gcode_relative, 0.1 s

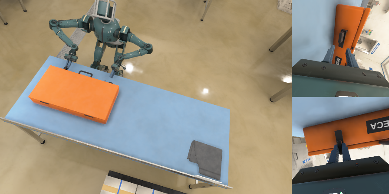R 582 -202 101, 92 -2 -38, 1 100 -3, 12. L 534 229 84, 90 -16 -40, 39 -7 92, 36. Base. Camera 1520 620 1599, -50 0 -87, -24 96 14

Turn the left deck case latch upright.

T1 G91 G1 X0.0 Y0.0 Z0.0 A0.0 B0.0 C0.0 S8.6
T2 G91 G1 X-0.4 Y7.1 Z-2.2 A0.4 B-0.4 C-0.2 S35.8
